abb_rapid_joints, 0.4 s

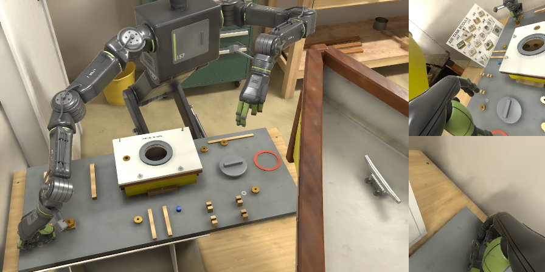R joints 57 67 -62 45 46 -72 85, 413 -751 13, 1 0 -100, -16 -99 0, 10, tips 17 29 106, 18 65 107, 6 44 74, -10 40 66, -22 39 60. L joints 101 22 -84 92 91 -63 15, 492 -44 252, 1 0 -100, -53 85 0, 78, tips 15 0 125, 24 -93 126, 7 -93 125, -10 -40 66, -21 -39 60. Torso joints 377. Base. Camera 1205 -706 1095, -58 41 -70, 57 82 1
T_ROB_R: MoveAbsJ [56.6,67.3,-62.0,44.9,45.9,-71.5,84.7], vmax, fine, tool0;
T_ROB_R: g_MoveTo 10.3;
T_ROB_R: Set_thumb [17.2,28.8,106.1];
T_ROB_R: Set_index [17.7,64.7,107.0];
T_ROB_R: Set_middle [6.1,43.5,74.0];
T_ROB_R: Set_ring [-9.6,40.5,66.4];
T_ROB_R: Set_little [-21.7,38.7,59.7];
T_ROB_L: MoveAbsJ [101.1,22.2,-84.2,92.1,91.4,-63.3,14.6], vmax, fine, tool0;
T_ROB_L: g_MoveTo 77.8;
T_ROB_L: Set_thumb [15.1,-0.3,124.5];
T_ROB_L: Set_index [24.0,-92.9,125.7];
T_ROB_L: Set_middle [6.7,-93.2,125.2];
T_ROB_L: Set_ring [-9.6,-39.8,65.9];
T_ROB_L: Set_little [-21.5,-38.9,59.6];
Set_torso [377.3];
Set_base [0.0,0.0,0.0];

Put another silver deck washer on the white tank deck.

T_ROB_R: MoveAbsJ [56.6,67.2,-62.1,44.9,45.9,-71.7,84.7], vmax, fine, tool0;
T_ROB_R: g_MoveTo 3.2;
T_ROB_R: Set_thumb [17.2,33.8,106.1];
T_ROB_R: Set_index [17.8,59.6,107.6];
T_ROB_R: Set_middle [6.0,43.8,73.7];
T_ROB_R: Set_ring [-9.6,40.6,66.4];
T_ROB_R: Set_little [-21.6,38.7,59.7];
T_ROB_L: MoveAbsJ [101.0,22.1,-84.2,92.0,91.5,-63.3,14.5], vmax, fine, tool0;
T_ROB_L: g_MoveTo 77.9;
T_ROB_L: Set_index [24.0,-92.9,125.6];
T_ROB_L: Set_middle [6.7,-92.9,125.3];
T_ROB_L: Set_ring [-9.7,-39.8,65.9];
T_ROB_L: Set_little [-21.1,-39.3,59.2];
